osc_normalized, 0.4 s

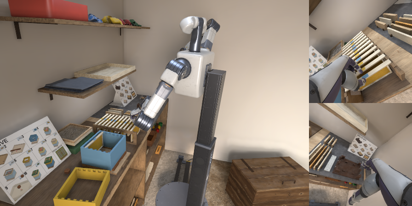R 412 -470 462, 0 0 -100, 100 0 0, 96, tips 15 -12 123, 21 106 124, 4 106 125, -13 107 122, -28 104 102. L 422 111 149, 0 0 -100, -97 -26 0, 7, tips 15 -31 124, 16 -62 125, 6 -43 74, -10 -41 66, -21 -39 60. Base. Camera -354 1207 835, 46 -81 -36, -86 -51 5

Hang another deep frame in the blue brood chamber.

[0.000, 0.000, 0.000, 0.000, 0.000, 0.000, -1.00, 0.000, 0.000, 0.000, 0.000, 0.000, 0.000, 0.000, 0.000, 0.000, 0.000, 0.000, 0.000, 0.000, 0.000, 0.000, 0.003, -0.011, -0.062, 0.001, 0.016, 0.015, 0.86, 0.000, 0.000, 0.000, 0.000, 0.000, 0.000, 0.000, 0.000, 0.000, 0.000, 0.000, 0.000, 0.000, 0.000, 0.000, 0.000, 0.000, 0.000]
